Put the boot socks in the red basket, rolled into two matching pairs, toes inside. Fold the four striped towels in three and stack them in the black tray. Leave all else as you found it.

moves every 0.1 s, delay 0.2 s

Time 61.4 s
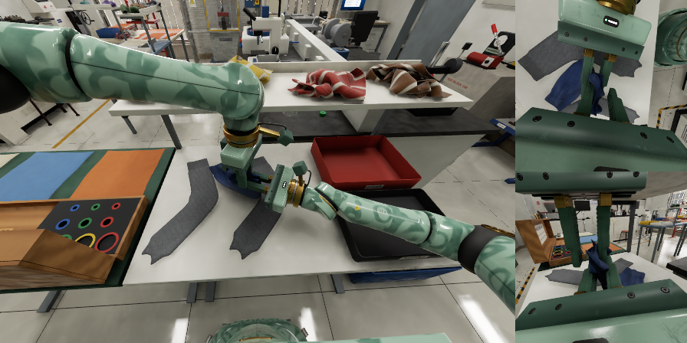C547 R490591321406501535534480592016e607586272 L493587315500600498466498406025e426516294 E497548

L502498507503499499500
hold
hold
hold
hold
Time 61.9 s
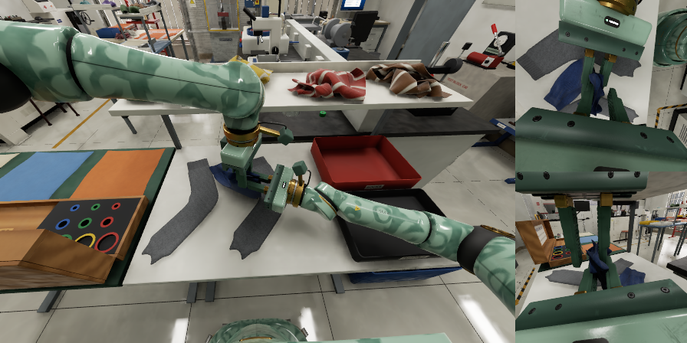C547 R490591321406501535534481592015e607586271 L493587315499600497466497406025e427516294 E497548

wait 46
L502494508504500499505
L501489508504500499508
L500481508
L498474508504499498511
L492471508
L485471510506499498514
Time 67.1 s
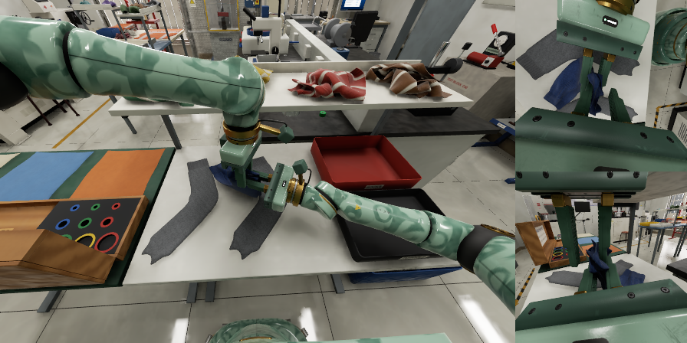C547 R490589321406500535534480592015e606586272 L493585314498600496466496406029e427515294 E497548

L476483501
R500500499 L471493497502500499508
L469497497
L472497497
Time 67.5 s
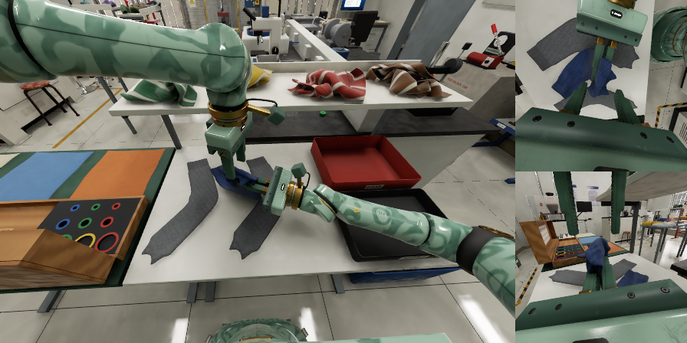C547 R489591319406500533533481592006e606587271 L487576316500600499467499406050e420510290 E497548

L479498497
L487499498
L494499499
L498499499500500501503
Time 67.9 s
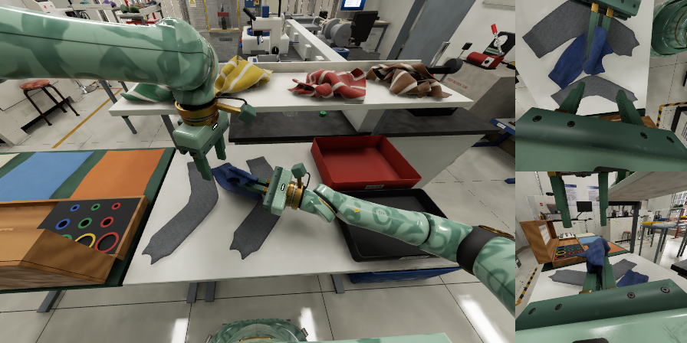C547 R489591319406500533533480593006e606586271 L475575315501600500467500406057e409511286 E497548

hold
L501500499
hold
hold
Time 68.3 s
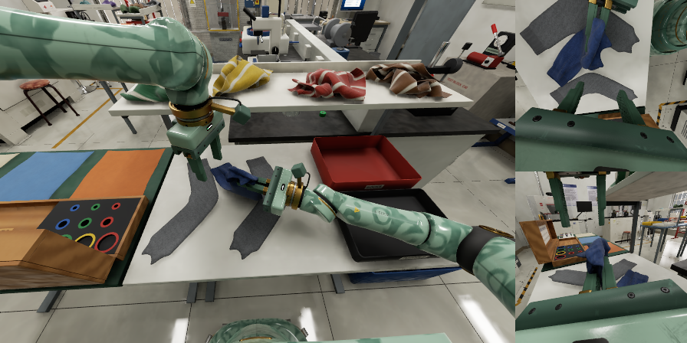C547 R489591319406500533533480593006e606586271 L474575315500600500467500406060e408510286 E497548

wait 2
R500499500498500501500
R500499500494500502500
R500500499490500503500
R500500499485500505500
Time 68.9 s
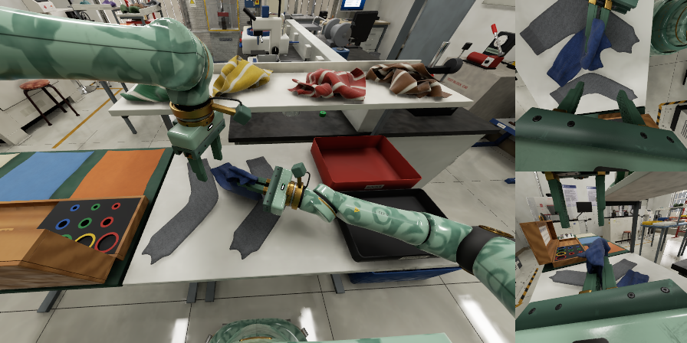C547 R489591319406500533533485593006e606586271 L474575315500600500467500406060e408510286 E497548

R500499499481500507500
R500499499477500508500
R500500499473499509500
R500500500469499511500
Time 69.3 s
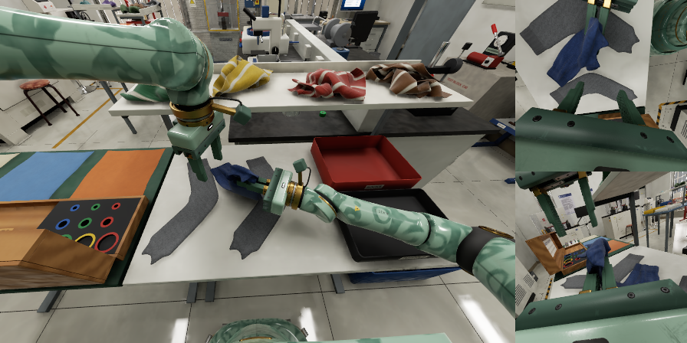C547 R489591319406500533533508594005e606587271 L474575315500600500467500406060e408510286 E497548

R500499500466500512500
R500499499464500513500
R500499499462500513500
R500500499459499514500
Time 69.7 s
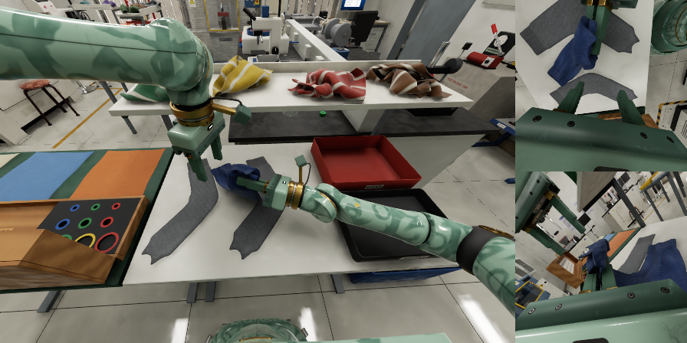C547 R489590319406500533526560575005e606587271 L474575315500600500467500406060e408510286 E497548

R500500499458499514500
R500500500458500515500
R500499500458500515500
R500499499458500514500
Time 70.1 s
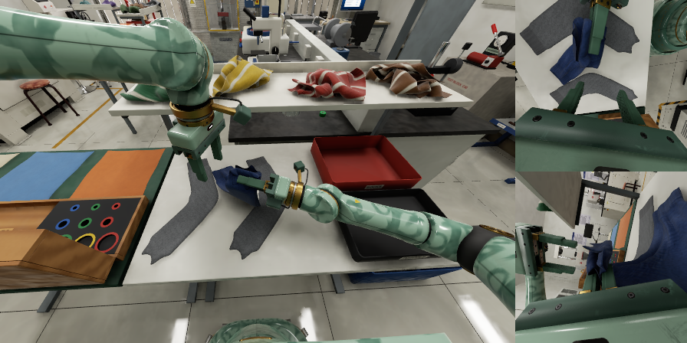C547 R489591319406500533512594533005e606586272 L474575315500600500467500406060e408510286 E497548

R500499499459499514500e500498501
R500499499460499514500e501495504
R500500500462500513500e501496503
R500500499464500512500
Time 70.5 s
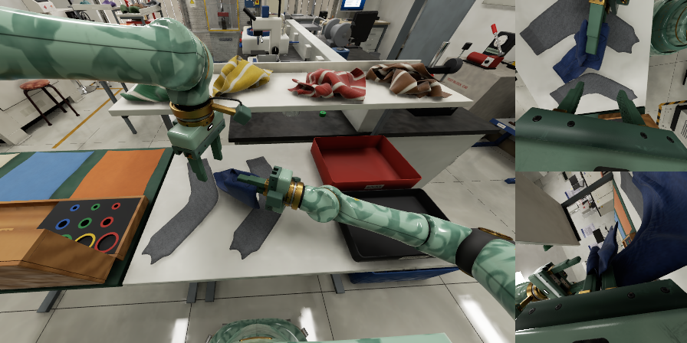C547 R489590319406500533490596473005e606587271 L474575315500600500467500406060e408510286 E497548

R500499499467500511500
R500499500470500510500
R500499500474500509500
R500500499478500508500
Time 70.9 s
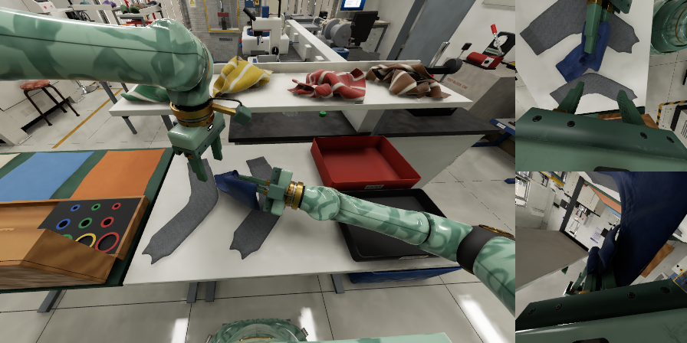C547 R489591319406500533474563427005e607586272 L474575315500600500467500406060e408511286 E497548

R500500499482500507500
R500499500486500505500
R500500500490500503500
R500500499495500502500
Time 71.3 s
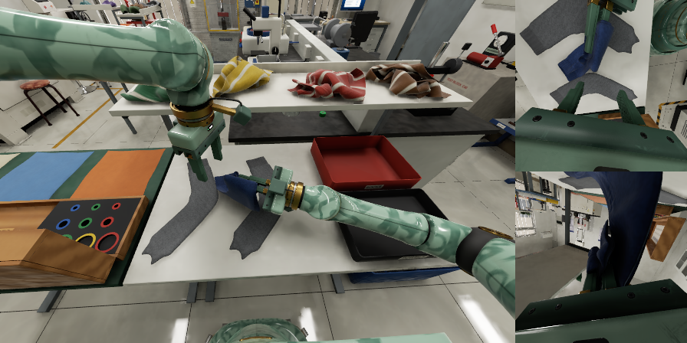C547 R489591319406500533469539413005e606587271 L474575315500600500467500406060e408511286 E497548

R500499499
hold
R500499500
hold
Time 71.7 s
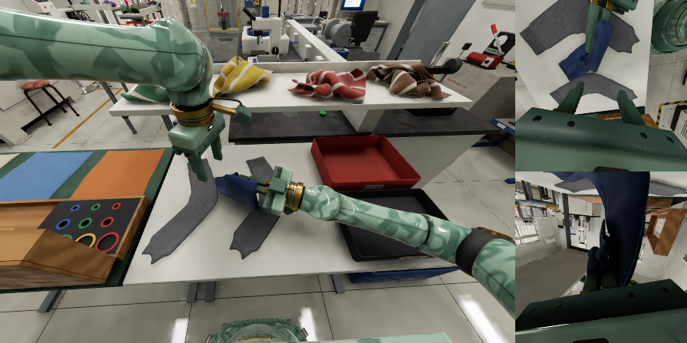C547 R489591319406499533468533411005e606587271 L474575315500600500467500406060e408511286 E497548

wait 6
R500500499499500500500
R500500499495500502500
R500499500485500505500
R500499500473499509500
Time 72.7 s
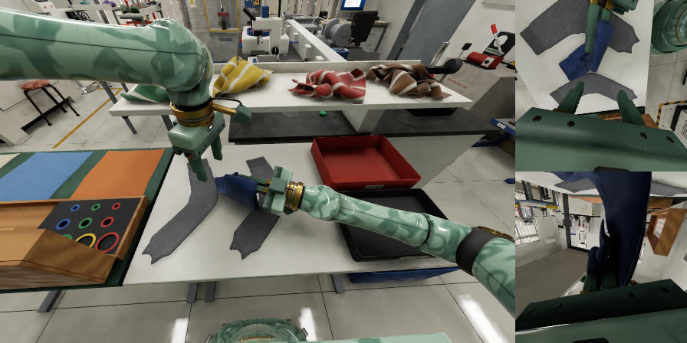C547 R489591319406500533468532411005e606587271 L474575315500600500467500406060e408511286 E497548

R500499500462499513500
R500500499452500517500
R500499499443500520500
R500499500437499522500
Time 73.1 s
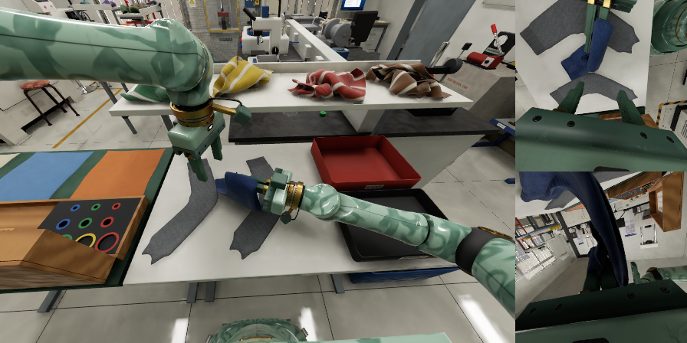C547 R489591319406500533467486407005e606587271 L474575315500600500467500406060e408510286 E497548

R500499500435499523500
R500499500435499522500
R501499500437499521500
R501499500444499519500
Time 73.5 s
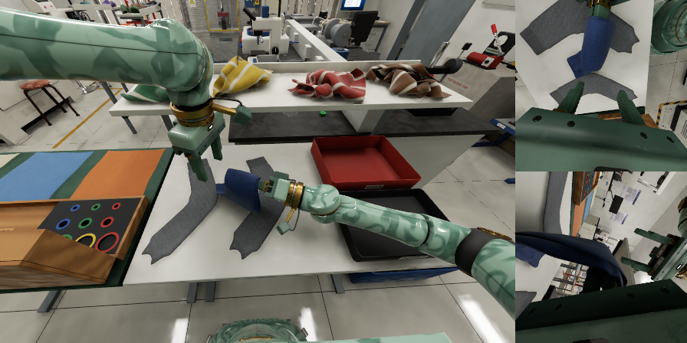C547 R489591319406499533490405470005e606587271 L474575315500600500467500406060e408511286 E497548

R500499499453499517500
R500499499463500513500
R500500500475500508500
R500500500488500504500
